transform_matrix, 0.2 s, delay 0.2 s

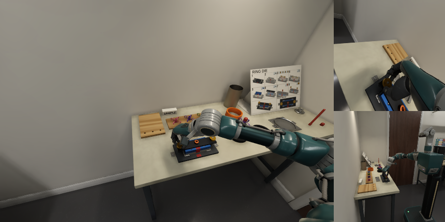R 480 -150 72, -2 -1 -100, 85 52 -3, 20, tips 14 29 124, 25 64 125, 5 65 125, -10 42 57, -22 42 51. Base. Head -11 38. Camera 137 -21 553, 77 -15 -62, -19 -98 0
matrix: -0.524 0.852 -0.024 0.480 0.852 0.524 -0.011 -0.150 0.003 -0.026 -1.000 0.072; gripper: 0.020; thumb: 0.014 0.029 0.124; index: 0.025 0.064 0.125; middle: 0.005 0.065 0.125; ring: -0.010 0.042 0.057; little: -0.022 0.042 0.051
base: 0.000 0.000 0.000
head: -0.195 0.662

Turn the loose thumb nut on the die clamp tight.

matrix: 0.297 0.955 -0.016 0.480 0.955 -0.297 -0.006 -0.148 -0.011 -0.014 -1.000 0.072; gripper: 0.006; thumb: 0.014 0.035 0.123; index: 0.024 0.062 0.124; middle: 0.005 0.061 0.124; ring: -0.010 0.042 0.056; little: -0.021 0.041 0.052
head: -0.193 0.662
